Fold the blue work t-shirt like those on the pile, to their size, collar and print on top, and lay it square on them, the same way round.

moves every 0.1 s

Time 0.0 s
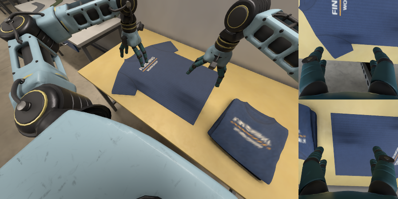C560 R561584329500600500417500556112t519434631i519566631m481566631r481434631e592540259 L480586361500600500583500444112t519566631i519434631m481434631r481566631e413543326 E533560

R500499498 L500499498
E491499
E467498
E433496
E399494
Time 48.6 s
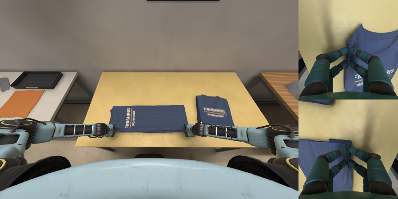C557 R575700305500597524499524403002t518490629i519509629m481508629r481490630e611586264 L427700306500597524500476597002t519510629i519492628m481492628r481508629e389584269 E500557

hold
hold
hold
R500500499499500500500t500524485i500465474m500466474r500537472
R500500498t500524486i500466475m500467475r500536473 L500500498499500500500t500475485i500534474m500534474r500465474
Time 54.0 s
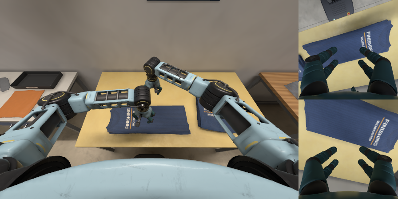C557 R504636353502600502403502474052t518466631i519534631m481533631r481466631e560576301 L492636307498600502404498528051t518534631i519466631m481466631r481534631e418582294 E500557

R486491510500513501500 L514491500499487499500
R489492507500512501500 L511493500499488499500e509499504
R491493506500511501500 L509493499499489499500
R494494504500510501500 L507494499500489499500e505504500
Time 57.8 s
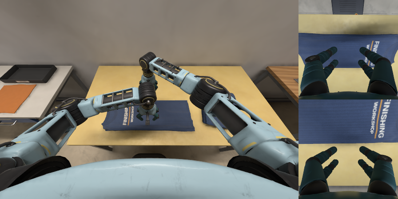C557 R498634357500600500400500501052t518466631i519534631m481533631r481466631e551572302 L498634308500600500400500501052t518534631i519466631m481466631r481534631e424588292 E500557

R500526498e498526500 L501526499e500526501
R501525499e498526500 L501526499e500526501
R501527499e498527500 L501527499e500527500
R501526499e498527500 L500526499e500527500
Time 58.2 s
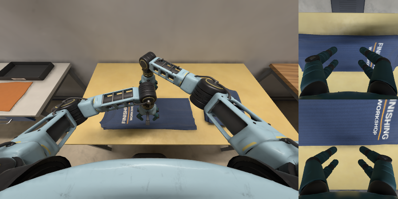C557 R498634357500600500400500501052t518466631i519534631m481533631r481466631e551572302 L498633308500600500400500501052t518534631i519466631m481466631r481534631e424588292 E500557

R500527498e498527500 L500527499e500528500
R500527498e498527500 L500527499e500528500
R500526498e498527500 L500526499e500527500
R501526499e498526500 L500526499e500526500
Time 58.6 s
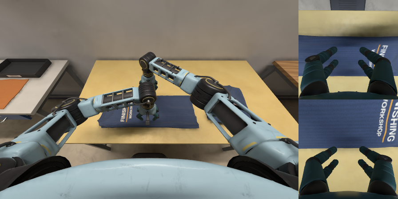C557 R498634357500600500400500501052t518466631i519534631m481533631r481466631e551572302 L498633308500600500400500501052t518534631i519466631m481466631r481534631e424588292 E500557

R501525499e498526500 L500526499e500526500
R501525499e498526500 L500526499e500526500
R500524498e498525500 L500525499e500526501
R500526498e498526500 L501526499e500526500
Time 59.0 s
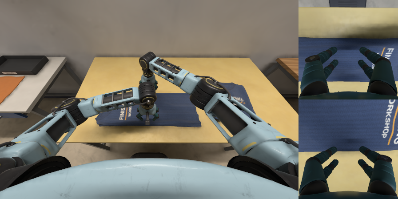C557 R498634357500600500400500501052t518466631i519534631m481533631r481466631e551572302 L498633308500600500400500501052t518534631i519466631m481466631r481534631e424588292 E500557

R500525499e498525500 L501525499e500526501
R501526499e498526500 L501526499e500527500
R501525499e498526500 L500525499e500526501
R501523499e499525500 L500523499e500526501
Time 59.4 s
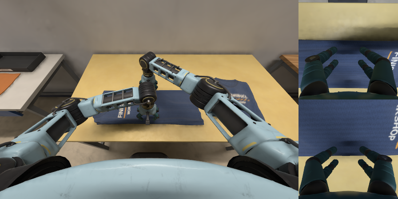C557 R498634357500600500400500501052t518466631i519534631m481533631r481466631e551572302 L498633308500600500400500501052t518534631i519466631m481466631r481534631e424588292 E500557

R500518498e500523501 L500518499e500523502
R500512498e499516501 L500513499e500517502
R500506499 Le500510501
hold
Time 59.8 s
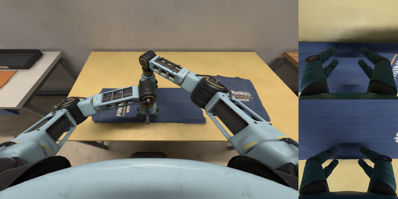C557 R498632357500600500400500501052t518466631i519534631m481533631r481466631e552572302 L498631308500600500400500501052t518534631i519466631m481466631r481534631e424588292 E500557

hold
hold
R501503499 L501504500
R501506499 L501507500
R502509499 L502510501
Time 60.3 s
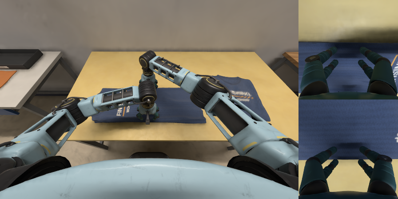C557 R498633358500600500400500501052t518466631i519534631m481533631r481466631e551572302 L498632308500600500400500501052t518534631i519466631m481466631r481534631e424589292 E500557

R502511499 L502512501500501500500
R502511499 L502512501
R501509499 L501510501
R501506499 L501506501500501500500
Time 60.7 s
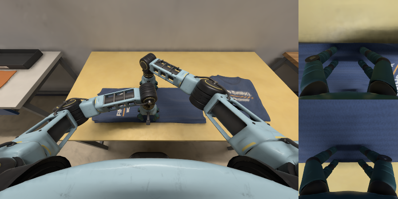C557 R499636358500600500400500501052t518466631i519534631m481533631r481466631e551574302 L498636309500600500400500502052t518534631i519466631m481466631r481534631e425590292 E500557

L501503500
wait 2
Rm500501500
hold
R500500499m500501501
R500501499 L500501499
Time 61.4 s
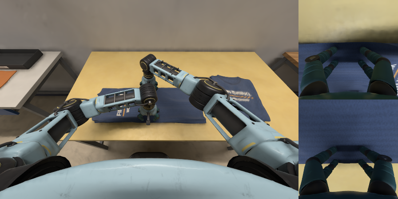C557 R499637358500600500400500501052t518466631i519534631m481534631r481466631e551574301 L499637309500600500400500503052t518534631i519466631m481466631r481534631e425590291 E500557

R500502499m500501501 L500502499
R500502499500499500500 L500503499
R501503498 L500504499
L500504499
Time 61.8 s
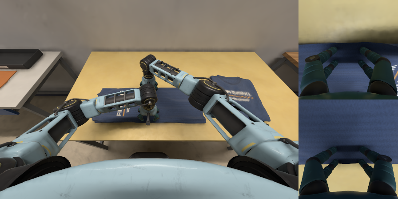C557 R499638358500600500400500500052t518466631i519534631m481535632r481466631e550574301 L499638309500600500400500503052t518534631i519466631m481466631r481534631e425590291 E500557

L500504499
R500501499m500499499 L500503499
R500502499
R500503499 L500502500i500499500
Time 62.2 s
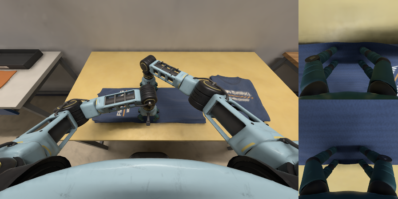C557 R499638358500600500400500500052t518466631i519534631m481534631r481466631e550574301 L499639309500600500400500502052t518534631i519466631m481466631r481534631e425591291 E500557

R501503499
R501503499
L500503499
hold
hold
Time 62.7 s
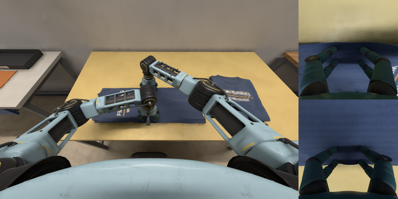C557 R499639358500600500400500500052t518466631i519534631m481534631r481466631e550575302 L499639309500600500400500503052t518534631i519466631m481466631r481534631e425591292 E500557

L500502500i500499500
R500502499r500499500
Rm500500501r500499501
R501503499 Lm500499500
Rt501500501i500501501r500499501
L500503499
Ri500499500m500498500r500501500 Lt500499500i500501500m500501500r500499500
Rt500508499i500488499m500488498r500512498 Lt500492499i500512498m500512498r500488498
R500503499t500514497i500478495m500478495r500522495 L500502500t500484497i500523495m500524495r500476495
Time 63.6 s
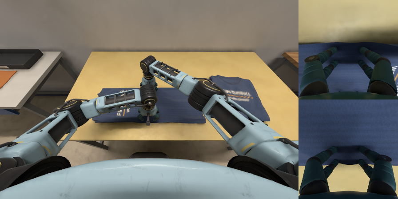C557 R499639358500600500400500500049t519467631i519532631m481532631r481468631e550575302 L499639309500600500400500502049t519533631i519468631m481467631r481533631e425591292 E500557

R500502499t500517496i500476494m500476493r500524493 Lt500480495i500529491m500529491r500471491
Rt500511497i500484495m500484495r500516495 Lt500487497i500520494m500520494r500480494
R500501499t500502500i500497500m500497500r500503500 Lt500498500i500505499m500505499r500495499
Rt500493503i500511504m500511504r500489504 Lt500509503i500488505m500490504r500510504
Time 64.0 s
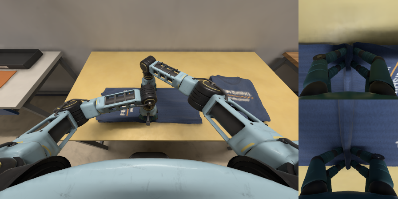C557 R499639358500600500400500500014t519482628i519512626m481512626r481488626e550575301 L498639309500600500400500502010t519516628i519490625m481488626r481513627e425591291 E500557

Rt500488503i500517505m500517505r500482505 Lt500513503i500480506m500482505r500517504
Rt500488502i500517503m500516503r500482503 L500501499t500513503i500480505m500482504r500517504
Rt499490502i500515502r500485502 Lt500511502i500483503m500484503r500516503
Rt499493501i500513501m500506501r500489501 Lt500508501i500487501m500488501r500512501
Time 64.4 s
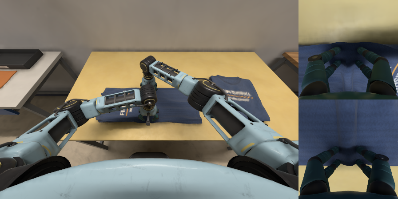C557 R499639358500600500400500500041t519471631i519527630m481528631r481471631e549575302 L499639309500600500400500503041t518530631i519473631m481472631r481528631e425591292 E500557

Rt499495501i500510501m500504501 Li500489501m500491501r500509501
Rt500499500i500503501m500501500r500498500 Lt500501500i500497500m500498500r500502500
Rt500510498i500484498m500485497r500516497 Lt500490498i500516497m500515497r500484497
R501503499t500522494i500466490m500468489r500534490 Lt500478494i500534489m500533489r500467489
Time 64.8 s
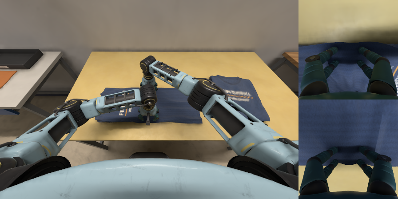C557 R499639358500600500400500500045t518470631i519531631m481528631r481468631e549575302 L498639310500600500400500503045t519530631i519470631m481470631r481530631e425591292 E500557

Rt500531488i500454478m500457478r500546478 Lt500469488i500545478m500545478r500455478
Rt500523491i500467483m500469484r500533484 Lt500477491i500533483m500533484r500467483
Rt500511498i500486495m500485495r500516494 Lt500490498i500514495m500517494r500483493
R500501499t500505501i500494500m500494500r500507499 L501501498t500496501i500505500m500508499r500491498
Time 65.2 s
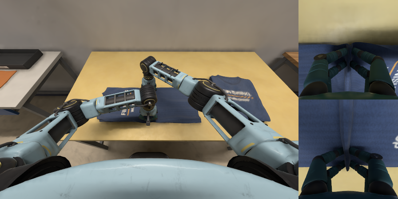C557 R499640358500600500400500500005t518487627i519508625m481508625r481490626e550575301 L498639309500600500400500502004t518513626i519493625m481490626r481510626e425591291 E500557

R500502499t500502501i500498501m500498501r500503500 L500502499t500499502i500502502m500504501r500495500
Rt500501501i500499501m500499501r500502501 Lt500499501i500500502m500502501r500496500
Rt500501501i500501501m500501501r500500501 L500503499t500500501i500499502m500500501r500498501
Rt500500501i500502501m500502501r500499501 Lt500500501i500498502m500500501r500499501
Rt500497501i500505501m500504501r500497501 Lt500502501i500495502m500497501r500502501
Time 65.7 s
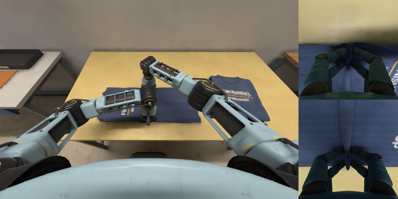C557 R499640358500600500400500500007t518487629i519510628m481510628r481488629e549575302 L499639310500600500400500502008t518514629i519490628m481488629r481512629e425591292 E500557

Rt500492502i500510503m500510503r500491502 Lt500507501i500490502m500491502r500508501
Rt500489502i500513503m500513503r500488502 L500502499t500510502i500486502m500488502r500512502
Rt500489502i500513503m500513502r500488502 Lt500510502i500486502m500488502r500513502
Rt500490502i500513502m500511501r500490502 Lt500508502i500488502m500489502r500512502
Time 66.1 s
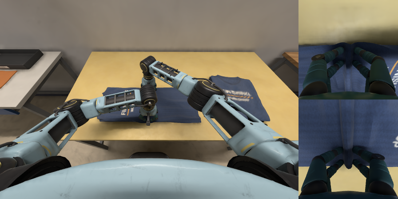C557 R499639358500600500400500500022t518480630i519518630m481520631r481479630e549575302 L499639309500600500400500502025t518522631i519480630m481480630r481519630e425591292 E500557

Rt500491502i500512502m500509501r500492502 L500503500t500506501i500490501m500491501r500510501
R501503500i500510502m500507501r500494501 Lt500505500i500492501m500493501r500508501
Rt500497501i500504501m500502500r500499500 L500503500t500501500i500497500m500498500r500502500
Rt500508498i500488498m500487497r500513497 Lt500491498i500512497m500512497r500488497
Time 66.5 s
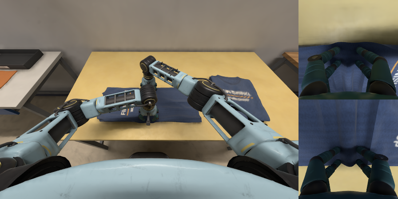C557 R499639358500600500400500500035t518474631i519526631m481528631r481473631e549575302 L499639310500600500400500503036t518526631i519473631m481474631r481526631e425591292 E500557

R501503499t500519494i500473490m500471490r500528490 L500502500t500480494i500528490m500528490r500472490
Rt500527489i500461480m500460480r500539480 Lt500472488i500540479m500540479r500460479
Rt500521490i500469483m500469483r500531483 Lt500477489i500534481m500534481r500467481
R500500499t500512496i500482492m500482492r500518492 L500501499t500486495i500519491m500522489r500478489
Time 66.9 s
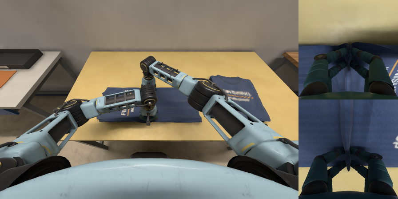C557 R499640358500600500400500500005t518488627i519509626m481509626r481491626e550575301 L499639309500600500400500503003t518511627i519492625m481490626r481510627e425591291 E500557

R500501499t500506499i500490497m500490497r500509497 L500502499t500492498i500511497m500514495r500486495
Rt500503500i500495499m500495499r500505499 Lt500496500i500504500m500507498r500492498
R500502499t500502501i500497500m500498500r500502500 Lt500498500i500502500m500504499r500495499
R500503499t500500501i500500501m500500501r500500501 L500503499t500499501i500500501m500502500r500498500
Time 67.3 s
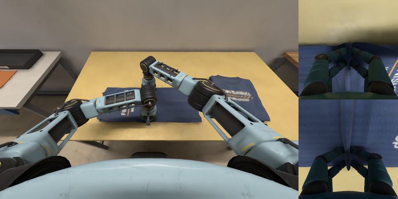C557 R499640358500600500400500500007t518487629i519510628m481511628r481490628e549575301 L499639310500600500400500502005t518512629i519491628m481489628r481511629e425591292 E500557

Ri500501501m500501501r500499501 Lt500500501i500498501m500500501r500499500
Rt500499501i500501501m500502501r500498501 Lt500501501i500497502m500499502r500500501
Ri500502501m500502501r500498501 L500503499r500500501
R500503499t500498501i500503501m500503501r500497501 Lt500502501i500497502m500498501r500502501
Rt500495502i500506502m500505502r500494502 L500502499t500505501i500494502m500495501r500505501
R501502499t500494502i500508502m500506502r500493502 Lt500506501i500492502m500493501r500507501
Rt500494502m500506502r500493502 Lt500506502i500492502m500493502
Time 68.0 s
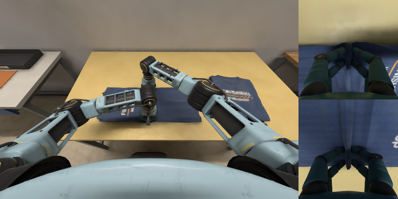C557 R499639358500600500400500500012t518485630i519514629m481515630r481485630e549575302 L499639310500600500400500503013t518515630i519486630m481486630r481515630e425591292 E500557

R501503500t500494502i500508502m500506501r500494501 Lt500505502i500492502m500493502r500506502
Rt500498501i500503501m500501500r500499500 Lt500502501i500498501m500498501r500502501
Rm500499500 Lt500496498i500507498m500507498r500493498
R501503499t500504499i500493499m500490498r500509498 Lt500491497i500515495m500514495r500486495
